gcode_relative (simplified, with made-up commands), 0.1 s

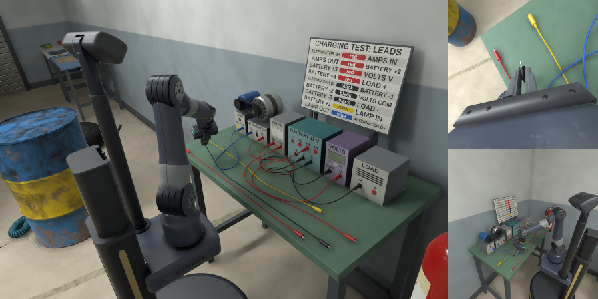R 363 325 71, 13 48 -87, 97 -24 1, 11. Base. Camera -215 -815 723, 45 75 -48, 82 -56 -10

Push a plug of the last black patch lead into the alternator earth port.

G91 G1 X11.4 Y-5.7 Z6.3 A0.0 B0.1 C-4.0 S0.0
